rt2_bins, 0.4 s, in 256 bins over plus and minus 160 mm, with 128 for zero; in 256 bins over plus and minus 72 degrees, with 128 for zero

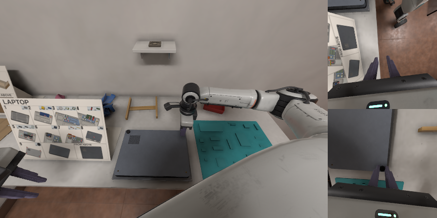R 398 -254 848, 0 0 -100, 87 -50 0, 19. L 375 327 918, 0 0 -100, -94 33 0, 31. Base. Head -24 47. Camera 143 -32 1369, 62 -28 -73, -41 -91 0

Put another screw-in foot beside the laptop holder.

0 128 128 128 128 128 40 232 128 128 128 128 128 128 192 128 128 128 128 128
